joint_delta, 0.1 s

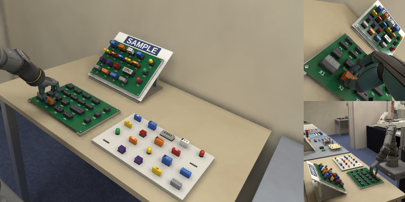R joints -36 11 6 109 -44 39 76, 447 258 28, 3 3 -100, 100 -7 2, 9, tips 13 27 105, 20 48 106, 6 49 104. Torso joints 428. Base. Camera -52 -471 581, 74 43 -52, 57 -81 14

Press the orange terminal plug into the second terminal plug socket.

R501498501498504505494491t502519493i498490496m499492497 B500500500
